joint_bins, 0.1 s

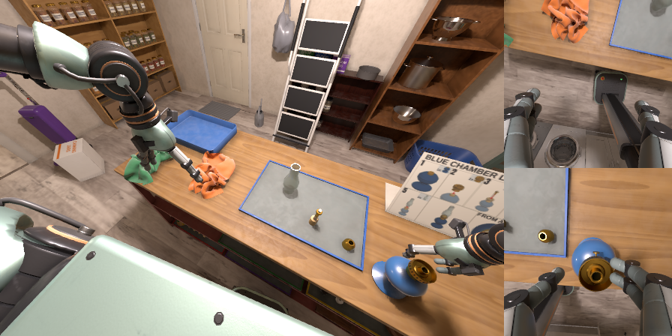R joints -5 69 122 67 -92 120, 396 -405 200, 8 0 -100, -2 -100 0, 63, tips 0 -41 145, 12 39 146, -12 38 146. L joints 8 135 138 -51 64 -55, 321 312 405, 0 0 -100, 0 -100 0, 126, tips 0 75 145, 12 -74 147, -12 -74 147. Torso joints 800. Base. Camera 125 25 738, 62 22 -76, 33 -94 0

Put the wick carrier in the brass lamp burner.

131 120 131 119 133 126 130 128 128 128 128 128 128 128 128 128 128 128 128 128 128 128 255 128 128 128 128 128 128 128 128 128 128 128 128 128
